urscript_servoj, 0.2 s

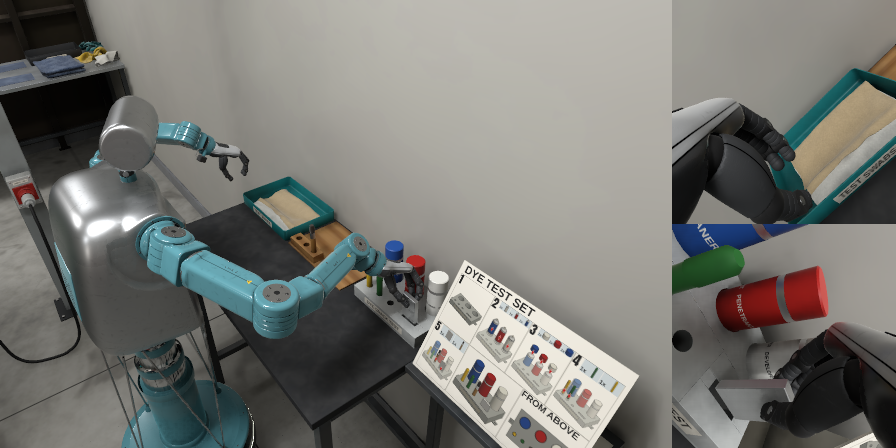R joints 77 74 -77 98 35 -63 31, 553 -530 107, 4 -53 -85, 100 -4 7, 7, tips 16 34 124, 21 56 126, 4 57 125. L joints 86 66 -68 138 54 -81 65, 460 230 191, 14 -1 -99, -99 9 -14, 33, tips 15 -23 124, 21 -71 125, 4 -71 125. Torso joints 289. Base. Camera -149 -1219 1038, 47 67 -57, 80 -60 -4
servoj([1.3485, 1.2911, -1.3393, 1.7160, 0.6123, -1.0908, 0.5458]) # right
rq_move(237) # right
set_thumb([0.016, 0.034, 0.124]) # right
set_index([0.021, 0.056, 0.126]) # right
set_middle([0.004, 0.057, 0.125]) # right
servoj([1.4929, 1.1546, -1.1888, 2.4046, 0.9364, -1.4190, 1.1359]) # left
rq_move(168) # left
set_thumb([0.015, -0.023, 0.124]) # left
set_index([0.021, -0.071, 0.125]) # left
set_middle([0.004, -0.071, 0.125]) # left
set_torso([0.289])
set_base([0.000, 0.000, 0.0000])

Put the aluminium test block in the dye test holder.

servoj([1.3469, 1.2880, -1.3398, 1.7067, 0.6193, -1.0829, 0.5345]) # right
rq_move(255) # right
set_thumb([0.018, 0.051, 0.118]) # right
set_index([0.020, 0.043, 0.121]) # right
set_middle([0.005, 0.052, 0.122]) # right
rq_move(167) # left
set_index([0.021, -0.070, 0.125]) # left
